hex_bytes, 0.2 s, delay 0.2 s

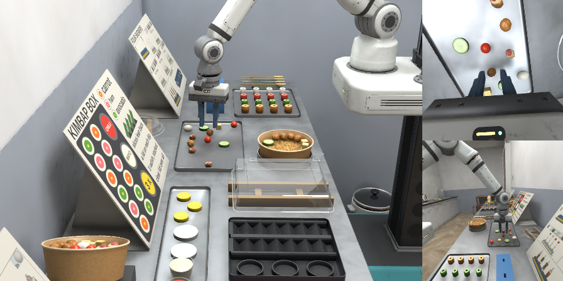R -9 617 1547, -1 100 -1, -97 -1 23, 30. Base. Camera 664, 0 40 92, 100 0 0

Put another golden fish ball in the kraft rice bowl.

7FC80085F800800800BAB800800800
